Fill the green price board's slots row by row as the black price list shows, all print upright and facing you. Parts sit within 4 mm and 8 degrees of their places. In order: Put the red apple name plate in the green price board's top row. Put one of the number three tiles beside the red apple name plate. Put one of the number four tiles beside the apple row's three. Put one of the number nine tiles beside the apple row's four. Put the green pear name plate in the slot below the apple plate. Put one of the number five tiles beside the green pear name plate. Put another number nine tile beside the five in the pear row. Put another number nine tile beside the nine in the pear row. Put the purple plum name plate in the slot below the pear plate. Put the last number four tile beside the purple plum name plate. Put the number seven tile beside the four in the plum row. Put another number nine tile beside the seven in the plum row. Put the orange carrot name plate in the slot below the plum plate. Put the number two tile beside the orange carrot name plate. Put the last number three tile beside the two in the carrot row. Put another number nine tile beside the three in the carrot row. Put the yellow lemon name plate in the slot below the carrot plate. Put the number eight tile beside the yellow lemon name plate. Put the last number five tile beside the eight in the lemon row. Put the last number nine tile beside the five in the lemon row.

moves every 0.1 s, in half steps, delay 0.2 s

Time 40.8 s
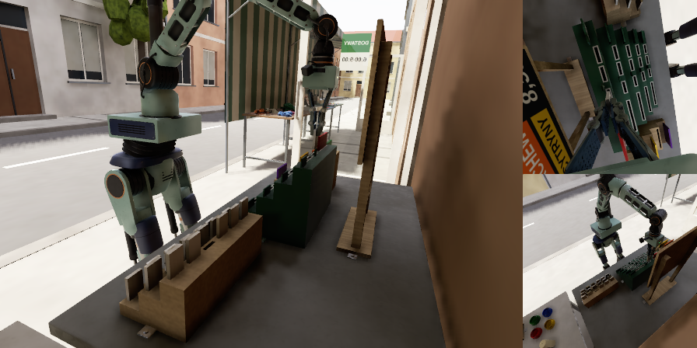C516 R544529475502600499409502541006e461428488

R500524500
R500522500
R500520500
R500516500
R500510500
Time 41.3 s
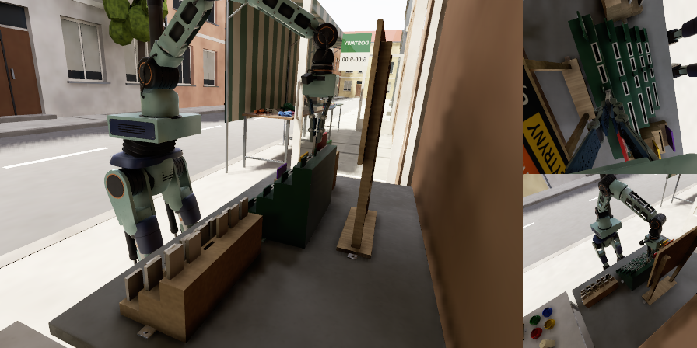C516 R544534475501600499409501540006e463429487

R500504500
hold
hold
R500502500500502500518
hold
hold
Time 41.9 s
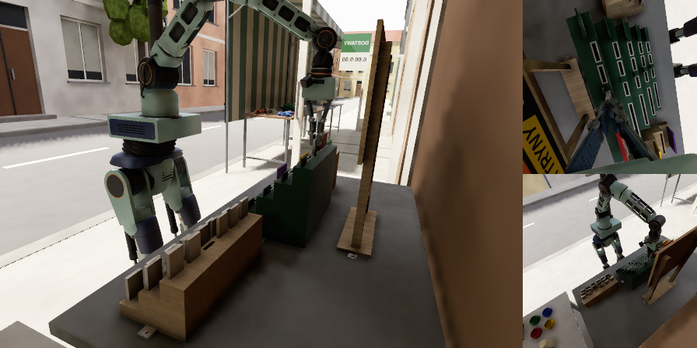C516 R544536475502600499409502541006e463430487

hold
hold
hold
R500488500
R500468500
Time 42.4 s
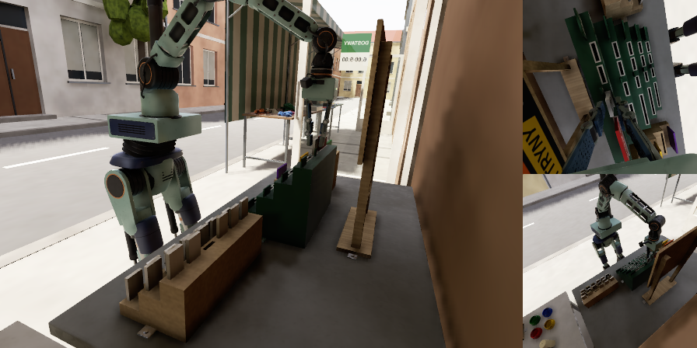C516 R544536475502600499409502541024e463430487

R492450494
R475446481
R454460460
R432486443
R421514437
